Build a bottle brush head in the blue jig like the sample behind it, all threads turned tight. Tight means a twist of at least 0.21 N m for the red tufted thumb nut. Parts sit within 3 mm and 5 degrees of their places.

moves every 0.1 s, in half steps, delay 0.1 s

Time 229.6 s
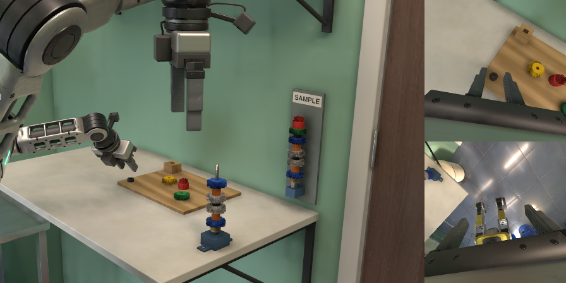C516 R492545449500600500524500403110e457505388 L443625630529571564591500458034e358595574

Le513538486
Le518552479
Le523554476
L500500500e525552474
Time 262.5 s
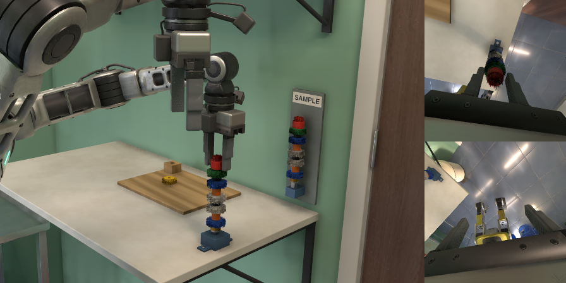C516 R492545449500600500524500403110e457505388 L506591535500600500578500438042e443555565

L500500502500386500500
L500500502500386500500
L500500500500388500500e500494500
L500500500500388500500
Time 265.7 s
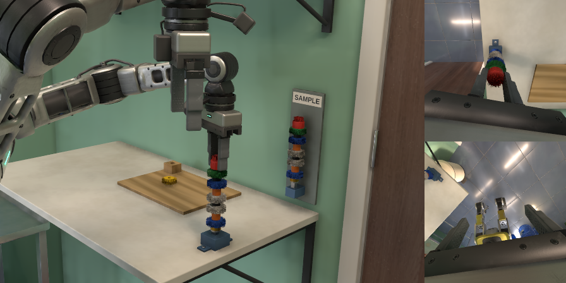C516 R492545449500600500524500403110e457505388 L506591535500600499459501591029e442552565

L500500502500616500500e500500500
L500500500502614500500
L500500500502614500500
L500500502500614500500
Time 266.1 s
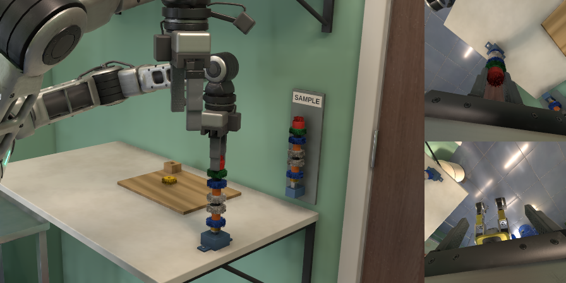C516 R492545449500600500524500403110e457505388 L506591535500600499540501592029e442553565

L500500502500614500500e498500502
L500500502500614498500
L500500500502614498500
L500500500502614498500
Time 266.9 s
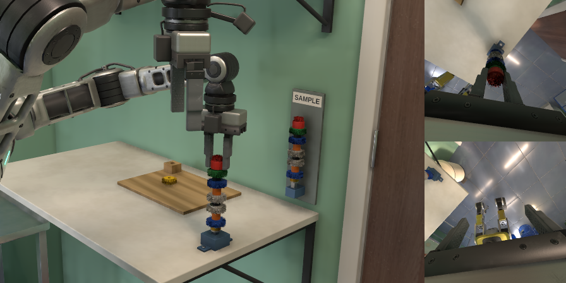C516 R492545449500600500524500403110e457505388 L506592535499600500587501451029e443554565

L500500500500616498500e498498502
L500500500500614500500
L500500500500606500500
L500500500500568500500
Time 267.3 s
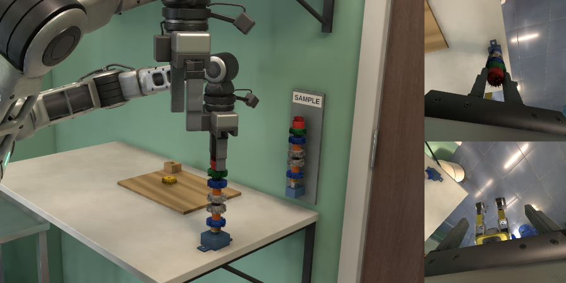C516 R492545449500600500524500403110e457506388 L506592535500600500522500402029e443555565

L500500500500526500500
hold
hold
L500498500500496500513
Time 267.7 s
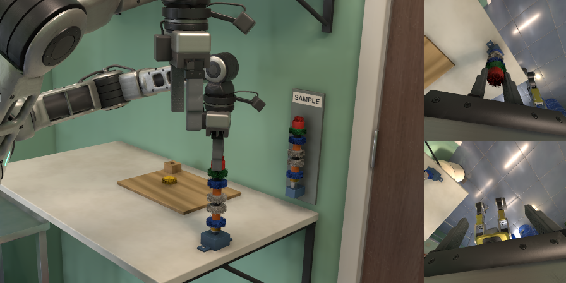C516 R492545449500600500524500403110e457505388 L506592535500600500492500400029e443555565

L500498500500486500500
L500498500500448500500
L500500500500410500500e498494502
L500500500500392500500
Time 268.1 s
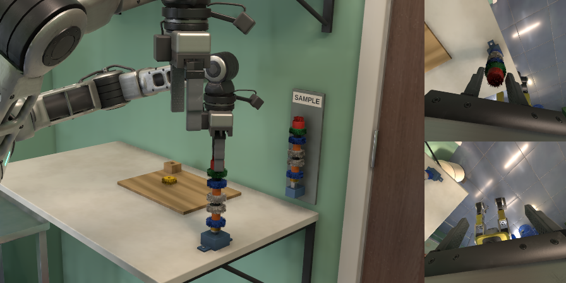C516 R492545449500600500524500403110e457505388 L506591535500600500518500402042e443555565

L500500500500388500500
L500502500500388500500
L500500500500388500500e498492500
L500500500500386500500
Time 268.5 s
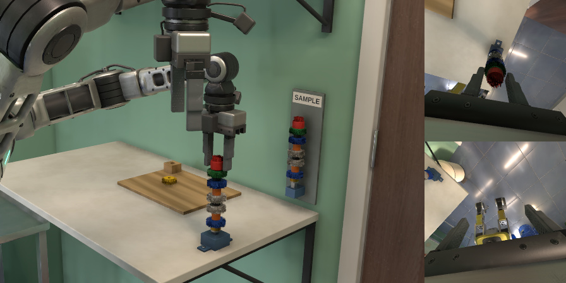C516 R492545449500600500524500403110e457505388 L506592535500600500584500445042e443555565

L500498500500386500500
L500500500500388500500
L500500500500388500500
L500500500500388500500e498494502
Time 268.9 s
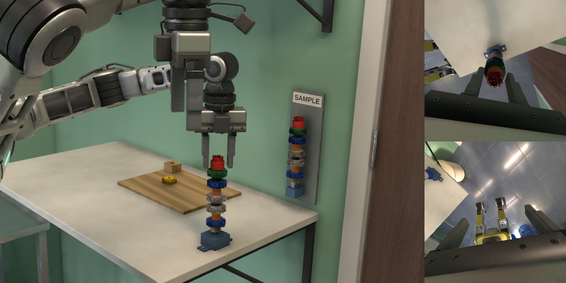C516 R492545449500600500524500403110e457505388 L506591535500600500597500524042e443554565

L500500500500386500500
L500500500500386500500
L500502500500388500500e498494500
L500500500500388500500
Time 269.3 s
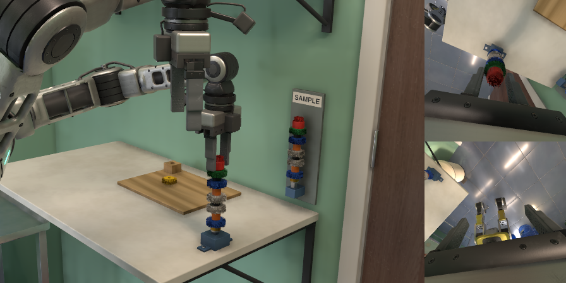C516 R492545449500600500524500403110e457505388 L506591535500600500548500588042e443553565

L500498500500388500500
L500500500500388500500
L500500500500386500500e496492501
L500500500498386500500
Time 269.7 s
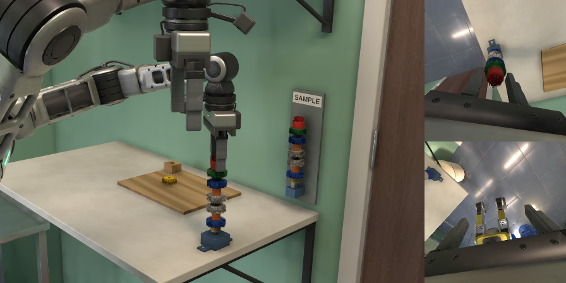C516 R492545449500600500524500403110e457505388 L506591535500600500468500595042e442552565

L500500500500388500500
L500500500500388500500
L500500500500388500500e496492501
L500500500500388500500
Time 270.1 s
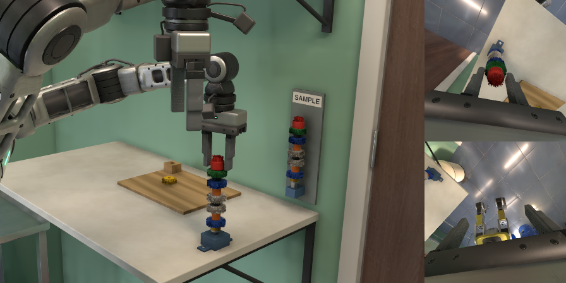C516 R492545449500600500524500403110e457505388 L506591535500600500409500541042e442551565

L500500500500386500500
L500500500500386500500
L500500500500394500470e496492501
L500500500500430500500
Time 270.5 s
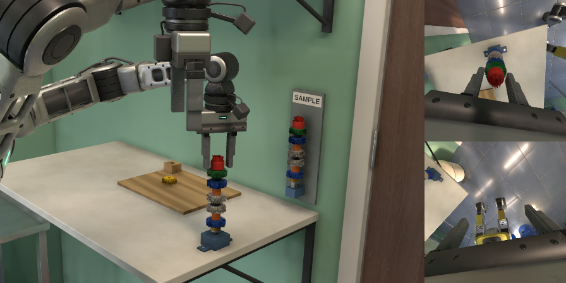C516 R492545449500600500524500403110e457505388 L506591535500600500408500461040e442550565

L500500500500476500500
L500500500500536500500
L500500500500586500500
L500500500500610500500
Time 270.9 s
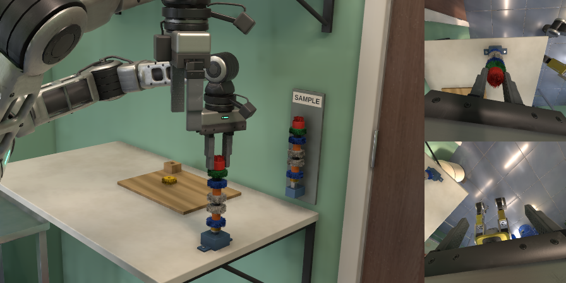C516 R492545449500600500524500403110e457505388 L506591535500600500409500459029e442550565

L500500500500614500500e500502500
L500500500500614500500
L500500500500614500500
L500500500500614500500
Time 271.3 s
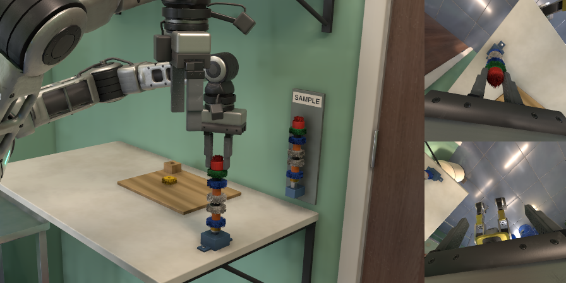C516 R492545449500600500524500403110e457505388 L506591535500600500408500540029e442551565

L500500500500616500500e500502500
L500500500500616500500
L500500500500614500500
L500500500500614500500
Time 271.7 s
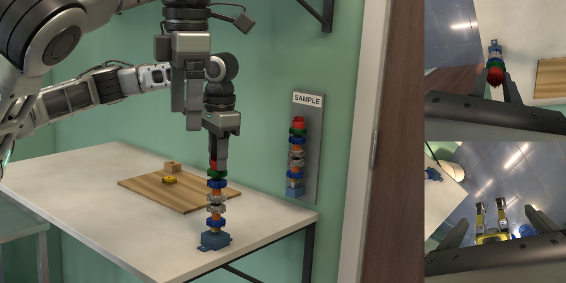C516 R492545449500600500524500403110e457505388 L506592535500600500469500595029e442552565

L500500500500614500500e500500500
L500500500500614500500
L500500500500614500500
L500500500500614500500
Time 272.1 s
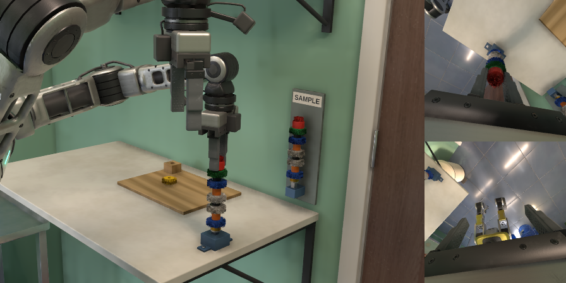C516 R492545449500600500524500403110e457505388 L506592535500600500549500587029e442553565

L500500500500614500500e500500500
L500500500500614500500
L500500500500614500500
L500500500500616500500
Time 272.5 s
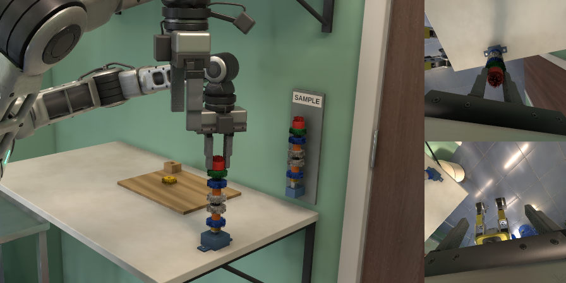C516 R492545449500600500524500403110e457505388 L506592535500600500598501522029e443554565

L500500502500616500500e500500500
L500500500500614498500
L500500500500614500500
L500500500500614500500e500500500
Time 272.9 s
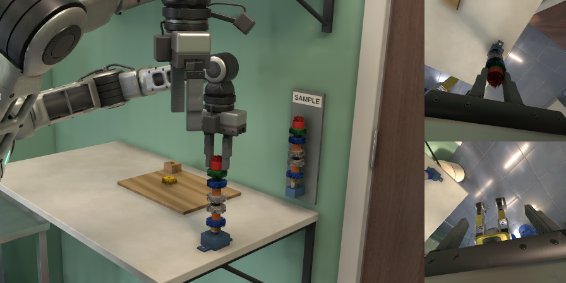C516 R492545449500600500524500403110e457505388 L506592535500600500582500442029e443554565

L500500500500614500500
L500500500500614500500
L500500500500606500500
L500500500500568500500
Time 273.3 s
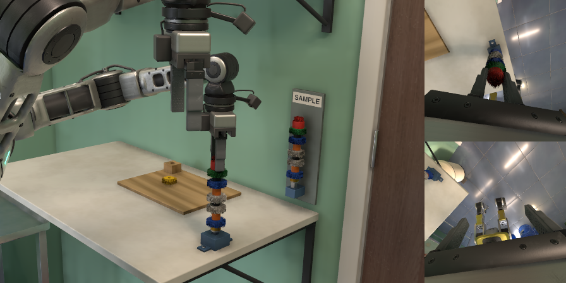C516 R492545449500600500524500403110e457505388 L506592535500600500513500401029e443555565

L500500500500526500500
hold
hold
L500498500500496500513
L500498500500486500500
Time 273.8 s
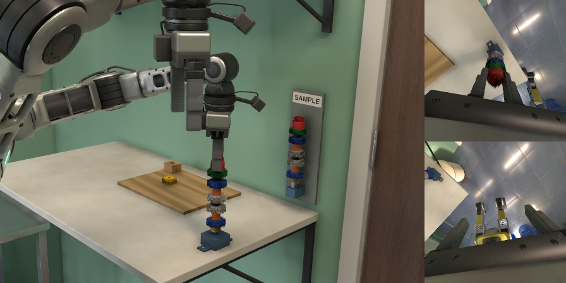C516 R492545449500600500524500403110e457505388 L506592535500600500492500400029e443556565

L500498500500450500500e496490501
L500500500500410500500
L500500502500390500500
L500500500500388500500
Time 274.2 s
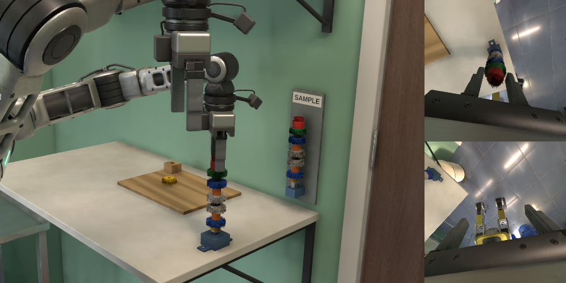C516 R492545449500600500524500403110e457505388 L506591535500600500527500404042e443554565

L500500500500388500500e500498500
L500500500500388500500
L500500500500388500500
L500500500500388500500e500496500
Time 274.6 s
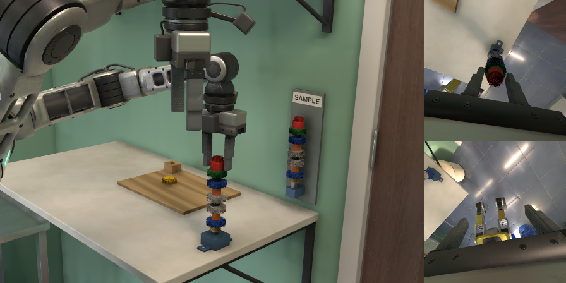C516 R492545449500600500524500403110e457505388 L506591535500600500589500454042e443554565

L500500500500388500500
L500500500500386500500e498490500
L500502500500386500500
L500500500500388500500
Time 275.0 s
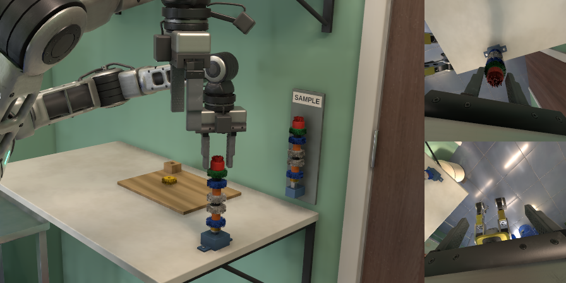C516 R492545449500600500524500403110e457505388 L506592535500600500594500534042e442554565

L500500500500388500500
L500500500500388500500e500494500
L500500500500388500500
L500500500500388500500
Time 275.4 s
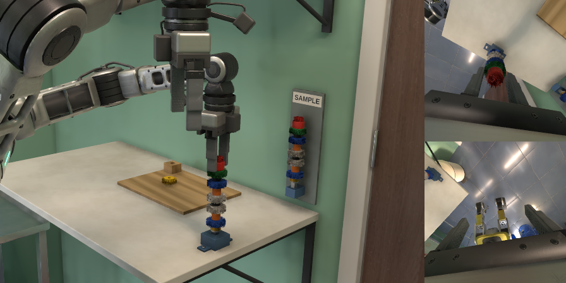C516 R492544449500600500525500403110e457505388 L506592535500600500539500592042e442553565

L500500500500386500500e498496500
L500500500500386500500
L500500500500388500500
L500500500498388500500e500494500
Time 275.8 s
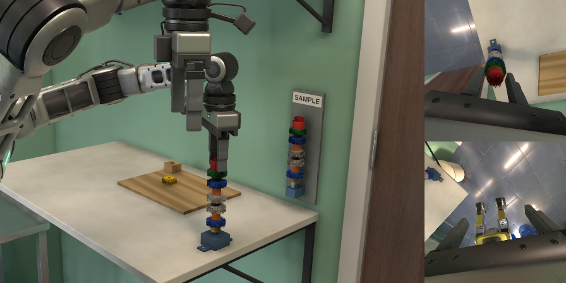C516 R492545449500600500524500403110e457505388 L506592535500600500458500591042e442552565

L500500500500388500500
L500498500500388500500
L500500500500388500500e498492500
L500500500500386500500
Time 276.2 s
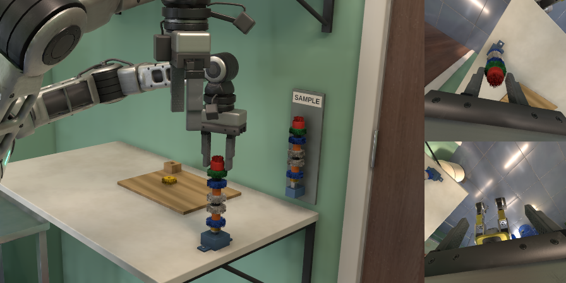C516 R492545449500600500524500403110e457505388 L506591535500600500405500532042e442551565

L500500500500386500500
L500500500500394500470
L500500500500430500500
L500500500500476500500
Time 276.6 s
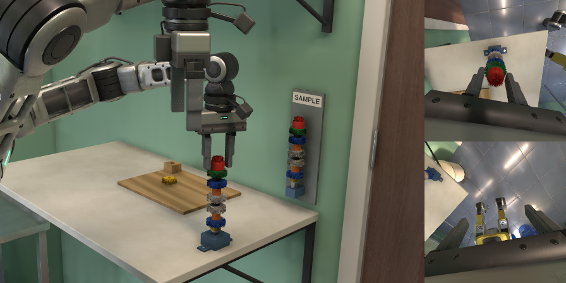C516 R492545449500600500524500403110e457505388 L506591535500600500412500453029e442550565

L500500500500538500500e496494501
L500500500500586500500
L500500500500610500500
L500500500500614500500
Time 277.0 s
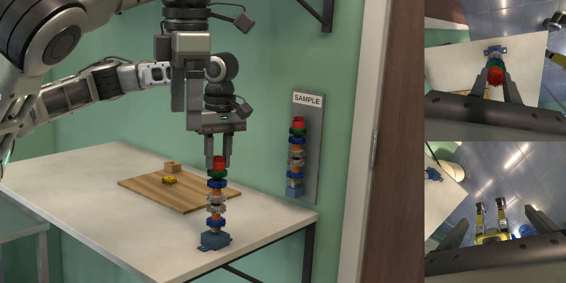C516 R492545449500600500524500403110e457505388 L506592535500600500405500470029e442550565

L500500500500614500500
L500500500500614500500e500502500
L500500500500614500500
L500500500500614500500
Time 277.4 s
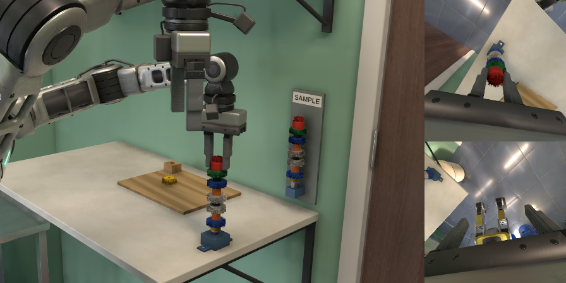C516 R492545449500600500524500403110e457505388 L506592535500600500413500550029e442551565

L500500500500614500500e500500500
L500500500500614500500
L500500500500614500500
L500500500500614500500
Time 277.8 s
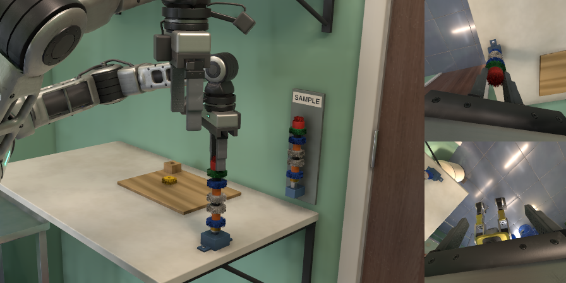C516 R492545449500600500524500403110e457505388 L506592535500600500479500598029e442552565

L500500500500616500500
L500500500500616500500e500500500
L500500500500614500500
L500500500500614500500
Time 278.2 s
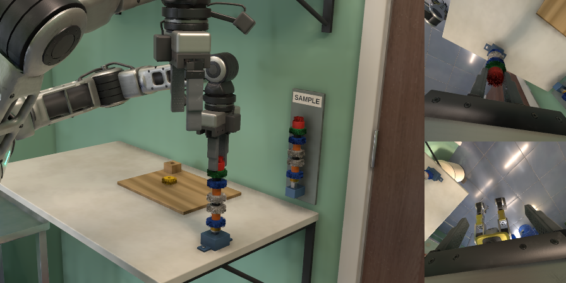C516 R492545449500600500524500403110e457505388 L506592535500600500559500581029e442553565

L500500500500614500500
L500500500500614500500e502500498
L500500500500614500500
L500500500500614500500
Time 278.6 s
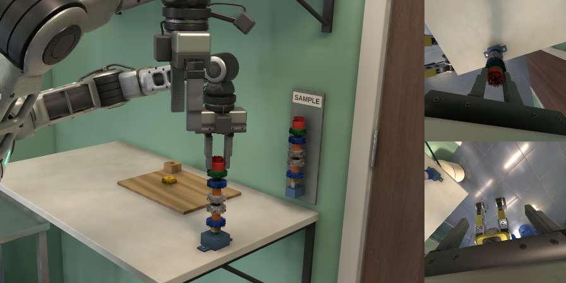C516 R492545449500600500524500403110e457505388 L506592535500600500599500511029e443554565

L500500502500614500500e500500500
L500500500500614498500
L500500500500614498500
L500500500500614500500
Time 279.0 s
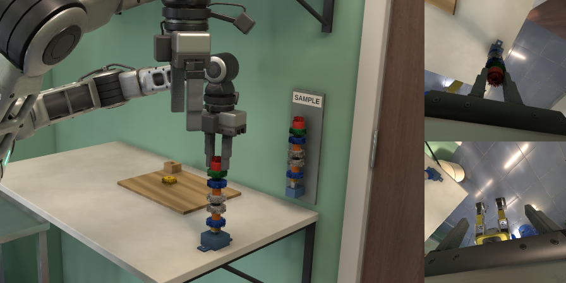C516 R492545449500600500524500403110e457505388 L506592535500600500575500434029e443554565

L502500500500616500500e502498498
L500500500500608500500
L500500500500568498500
L500500500500526500500
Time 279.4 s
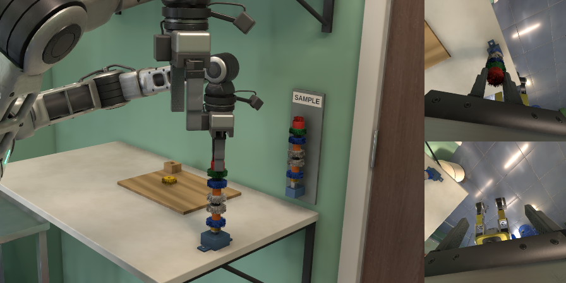C516 R492544449500600500524500403110e457505388 L506592535500600500503500400029e443555565

L502500500500504500500
L500500500
L500500500500498500513
L500500500500496500500
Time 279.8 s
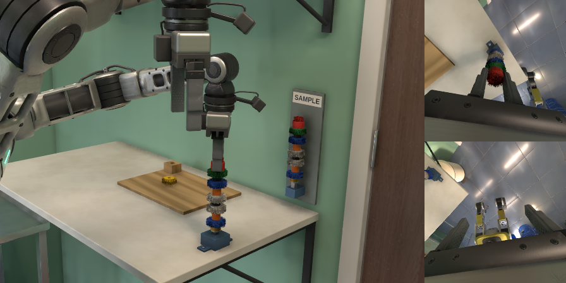C516 R492545449500600500524500403110e457505388 L506592535500600500492500400029e443555565

L500500500500488500500
L500500500500456500500
L500500500500422500500
L500500500500404500500e496492501
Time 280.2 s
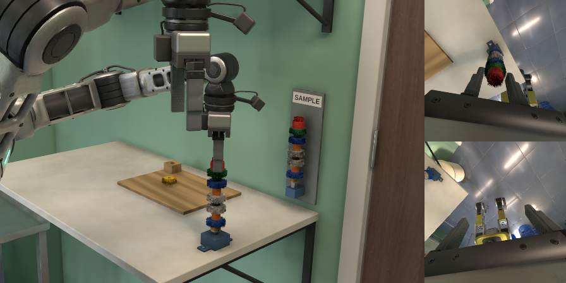C516 R492545449500600500524500403110e457505388 L506592535500600500506500400042e443555565

L500500500500402500500
L500498500500402500500
L500500502500402500500
L500500500500402500500
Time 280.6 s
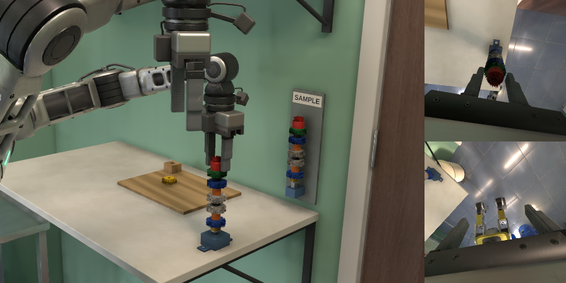C516 R492545449500600500524500403110e457505388 L506592535500600500570500428042e443554565

L500500500500402500500e500496500
L500500500500402500500
L500500500500402500500
L500500500500402500500e498492500
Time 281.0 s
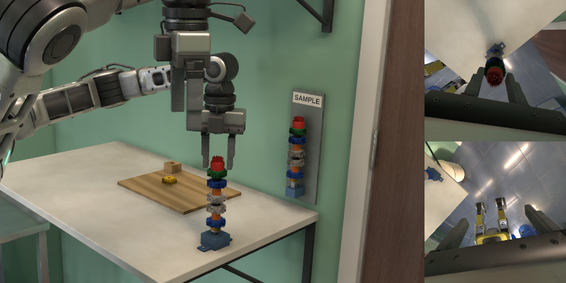C516 R492544449500600500524500403110e457505388 L506592535500600500600500492042e443554565

L500500500500402500500
L500500500500402500500
L500500500500408500470
L500500500500438500500
